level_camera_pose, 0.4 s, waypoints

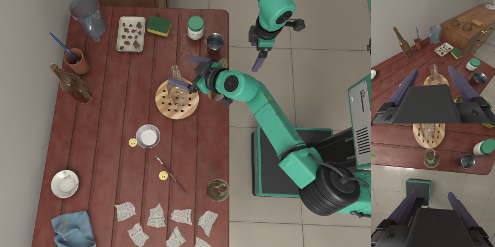R 209 788 430, 0 100 0, 4 0 100, 80. L -19 766 371, -62 61 49, 62 0 79, 80. Camera 1080, -1 97 26, 100 1 0
R552697357500600500504500600080 L495691343438561549562500579080

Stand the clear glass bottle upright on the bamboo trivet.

R552697358500600500504500600080 L500682339438562549562500579080
